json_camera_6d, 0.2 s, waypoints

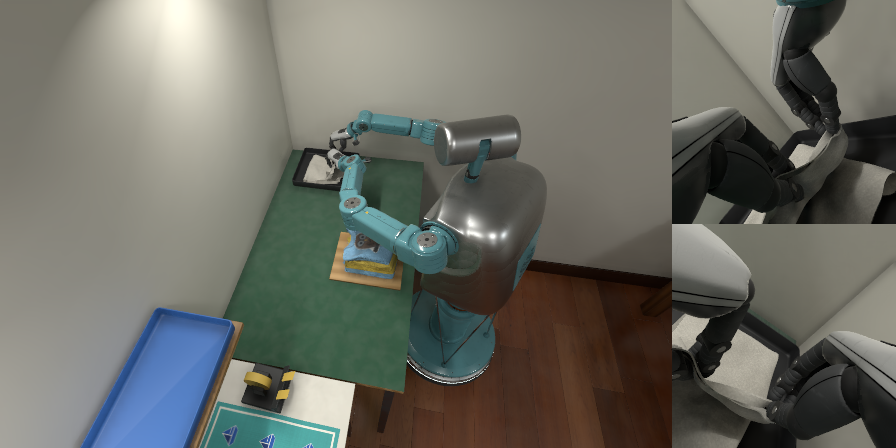R 7 -327 1685, -5 62 78, -91 -36 22, 0, tips 16 43 122, 21 56 124, 4 55 123. L -10 -262 1635, -16 26 95, 64 76 -10, 0, tips 14 -38 125, 20 -50 125, 3 -49 125. Base. Camera 1195, -5 -62 -78
{"right": {"position": [0.007, -0.327, 1.685], "rotation": [-0.414, 0.697, -0.585, -0.909, -0.355, 0.220], "gripper": 0.000, "thumb": [0.016, 0.043, 0.122], "index": [0.021, 0.056, 0.124], "middle": [0.004, 0.055, 0.123]}, "left": {"position": [-0.010, -0.262, 1.635], "rotation": [0.754, -0.592, 0.285, 0.639, 0.762, -0.105], "gripper": 0.000, "thumb": [0.014, -0.038, 0.125], "index": [0.020, -0.050, 0.125], "middle": [0.003, -0.049, 0.125]}, "base": [0.000, 0.000, 0.000]}

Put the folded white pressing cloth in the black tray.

{"right": {"position": [0.013, -0.321, 1.688], "rotation": [-0.399, 0.700, -0.593, -0.916, -0.338, 0.217], "gripper": 0.000, "thumb": [0.017, 0.052, 0.119], "index": [0.020, 0.048, 0.121], "middle": [0.004, 0.053, 0.122]}, "left": {"position": [-0.003, -0.255, 1.639], "rotation": [0.740, -0.609, 0.286, 0.657, 0.745, -0.113], "gripper": 0.000, "thumb": [0.017, -0.060, 0.116], "index": [0.019, -0.036, 0.120], "middle": [0.004, -0.042, 0.122]}, "base": [0.000, 0.000, 0.000]}
